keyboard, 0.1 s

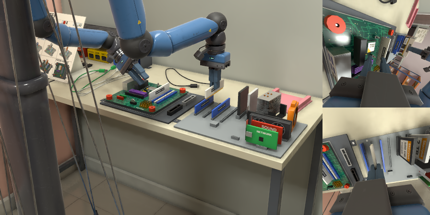R 178 554 1396, 1 100 0, 82 -1 -58, 5. L -90 597 1587, 64 62 -45, 51 -78 -36, 26. Base. Camera 1489, -1 42 91, 100 3 0

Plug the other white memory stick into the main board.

R> a21 f2 w14 x5
